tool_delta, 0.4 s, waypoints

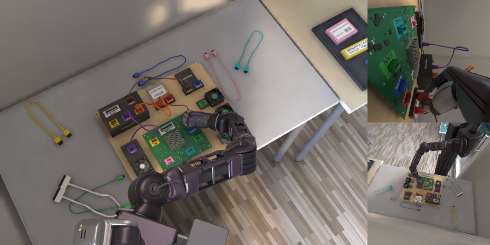R 61 1522 687, -45 61 65, -89 -28 -36, 5, tips 12 26 105, 14 50 106, 5 37 55, -9 35 49, -18 34 45. Base. Camera 1583, 3 92 40, 100 -3 0

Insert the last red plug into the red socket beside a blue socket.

R501499501503499483495t502510497i501490497m500500500r500500500l500500499 B500500500
